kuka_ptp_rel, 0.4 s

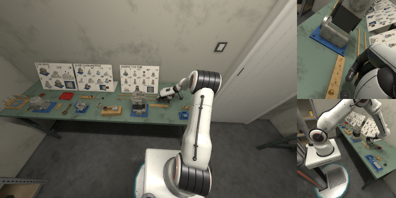R joints 10 48 88 32 68 -144, 654 47 847, 1 7 -100, 14 99 7, 8, tips 25 45 155, 25 88 157, 9 61 105, -14 57 93, -30 55 84. Torso joints 571. Base. Head 3 49. Camera 20 160 1634, 65 3 -76, 5 -100 0

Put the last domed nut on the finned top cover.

PTP_REL {A1 0.17, A2 0.66, A3 -0.19, A4 -0.78, A5 0.49, A6 -1.79}
GRIP(8.0)
